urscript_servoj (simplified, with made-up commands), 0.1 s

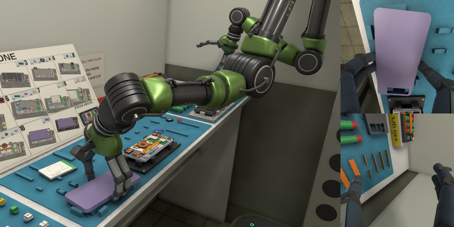R joints 0 -8 130 0 -112 0, 502 -219 178, 76 0 -64, 64 0 76, 126, tips 0 -75 146, 12 74 147, -12 74 147. L joints 68 18 77 38 -83 106, 339 672 23, 0 -1 -100, 100 -9 0, 71, tips 0 45 145, 12 -43 145, -12 -43 145. Torso joints 685. Base. Camera -71 1110 425, 47 -81 -35, -86 -52 6
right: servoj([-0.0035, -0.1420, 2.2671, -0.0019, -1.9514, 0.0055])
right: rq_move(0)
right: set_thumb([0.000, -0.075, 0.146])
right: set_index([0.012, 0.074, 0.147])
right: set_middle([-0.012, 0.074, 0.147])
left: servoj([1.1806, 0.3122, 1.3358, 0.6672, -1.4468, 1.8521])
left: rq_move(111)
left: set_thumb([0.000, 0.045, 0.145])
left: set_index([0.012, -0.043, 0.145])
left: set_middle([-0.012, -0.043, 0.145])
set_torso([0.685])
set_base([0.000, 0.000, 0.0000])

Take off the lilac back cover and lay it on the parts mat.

right: set_thumb([0.000, -0.076, 0.146])
left: servoj([1.1801, 0.3106, 1.3639, 0.6652, -1.4671, 1.8690])
left: rq_move(105)
left: set_thumb([0.000, 0.047, 0.146])
left: set_index([0.012, -0.045, 0.147])
left: set_middle([-0.012, -0.045, 0.147])
set_base([0.000, 0.000, 0.0002])
